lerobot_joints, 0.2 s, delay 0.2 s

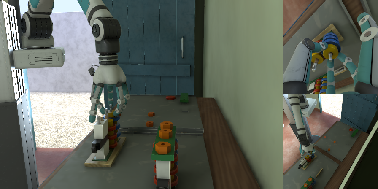R joints 64 44 93 0 43 -38, 316 -519 126, 0 0 -100, 90 -44 0, 33, tips 0 -25 146, 89 -29 145, 14 20 147, -14 20 146, -89 -29 145. Torso joints 771. Base. Camera 213 -1340 358, 24 95 -22, 97 -25 -3
{"j1.pos": 63.8, "j2.pos": 43.8, "j3.pos": 92.9, "j4.pos": 0.1, "j5.pos": 43.3, "j6.pos": -38.1, "grip.pos": 21, "thumb_x.pos": 0.0, "thumb_y.pos": -24.9, "thumb_z.pos": 146.2, "index_x.pos": 89.0, "index_y.pos": -29.3, "index_z.pos": 144.6, "middle_x.pos": 14.3, "middle_y.pos": 20.2, "middle_z.pos": 146.5, "ring_x.pos": -14.4, "ring_y.pos": 19.7, "ring_z.pos": 146.0, "little_x.pos": -89.1, "little_y.pos": -29.0, "little_z.pos": 145.3, "t1.pos": 771.4, "forward.pos": 0.0, "left.pos": 0.0, "turn_left.pos": 0.0}

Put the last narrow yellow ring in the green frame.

{"j1.pos": 63.8, "j2.pos": 43.9, "j3.pos": 92.9, "j4.pos": 0.1, "j5.pos": 43.3, "j6.pos": -38.1, "grip.pos": 22, "thumb_x.pos": 0.0, "thumb_y.pos": -25.9, "thumb_z.pos": 146.1, "index_x.pos": 89.0, "index_y.pos": -29.5, "index_z.pos": 144.5, "middle_x.pos": 14.3, "middle_y.pos": 21.2, "middle_z.pos": 146.4, "ring_x.pos": -14.4, "ring_y.pos": 20.7, "ring_z.pos": 146.1, "little_x.pos": -88.7, "little_y.pos": -28.8, "little_z.pos": 145.5, "t1.pos": 771.4, "forward.pos": -0.1, "left.pos": 0.2, "turn_left.pos": 0.0}
